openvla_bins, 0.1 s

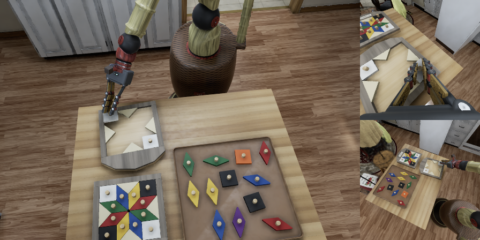R -286 -43 1153, -34 91 26, -88 -40 27, 13. Base. Camera 1025, -1 -54 -84

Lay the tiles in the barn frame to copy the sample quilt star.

128 130 131 128 128 128 0 128 128 128
